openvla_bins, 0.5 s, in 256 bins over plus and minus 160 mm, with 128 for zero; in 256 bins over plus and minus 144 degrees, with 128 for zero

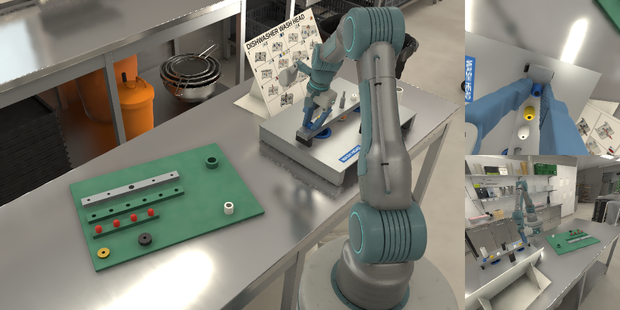R 245 -105 1547, -10 70 70, -69 -56 46, 20. Base. Camera 1041, 1 -77 -64

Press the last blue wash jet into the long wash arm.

129 122 123 128 128 128 0 128 128 128
